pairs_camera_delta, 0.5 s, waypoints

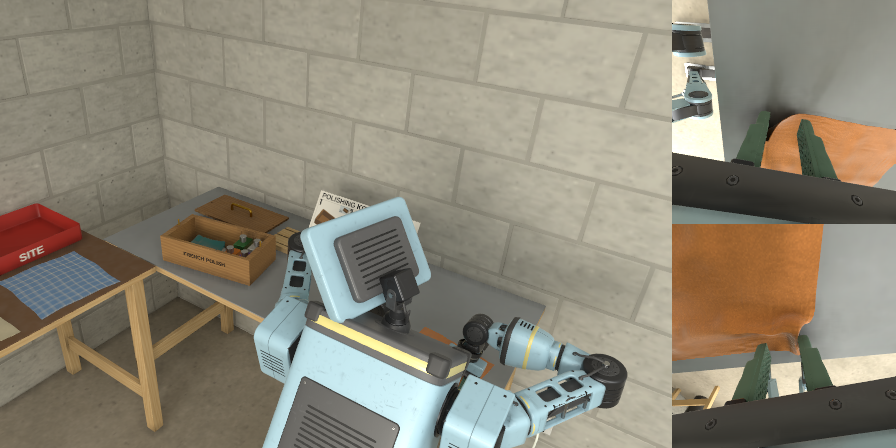R 324 466 1506, -27 89 37, 82 42 -39, 31. L 158 393 1618, 11 83 55, 63 -49 61, 31. Base. Camera 1137, 6 -88 -48

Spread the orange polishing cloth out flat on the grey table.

R: position x=+5 y=-63 z=-29 rotation rx=+1.5 ry=+16.2 rz=+1.0 grip=+6 | L: position x=+11 y=-61 z=-31 rotation rx=-4.0 ry=-1.8 rz=+2.6 grip=+6 | base forward=+0 left=+0 turn_left=+0.0
